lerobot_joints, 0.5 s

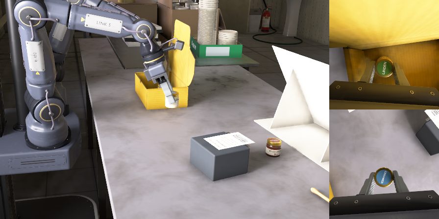R joints -18 -1 -28 99 -25 55 11, 449 -376 124, 39 -11 -91, -27 -96 0, 40. L joints -46 35 -26 91 -9 49 15, 518 34 36, 29 -6 -96, -21 -98 0, 40. Torso joints 327. Base. Camera 135 -1556 532, 23 91 -35, 97 -23 2
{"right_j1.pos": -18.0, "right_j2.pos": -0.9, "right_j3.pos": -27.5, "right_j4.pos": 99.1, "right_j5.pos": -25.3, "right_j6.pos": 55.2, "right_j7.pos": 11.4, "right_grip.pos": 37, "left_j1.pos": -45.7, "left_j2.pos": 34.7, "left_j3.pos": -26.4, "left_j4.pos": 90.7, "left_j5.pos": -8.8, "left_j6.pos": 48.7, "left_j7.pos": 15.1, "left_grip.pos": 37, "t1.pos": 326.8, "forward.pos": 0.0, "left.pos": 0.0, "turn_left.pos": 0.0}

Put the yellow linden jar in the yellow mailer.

{"right_j1.pos": -25.0, "right_j2.pos": 5.3, "right_j3.pos": -18.8, "right_j4.pos": 97.0, "right_j5.pos": -22.9, "right_j6.pos": 57.5, "right_j7.pos": 11.3, "right_grip.pos": 28, "left_j1.pos": -45.6, "left_j2.pos": 34.9, "left_j3.pos": -26.3, "left_j4.pos": 90.9, "left_j5.pos": -8.8, "left_j6.pos": 48.5, "left_j7.pos": 15.1, "left_grip.pos": 50, "t1.pos": 326.8, "forward.pos": 0.0, "left.pos": 0.0, "turn_left.pos": 0.0}
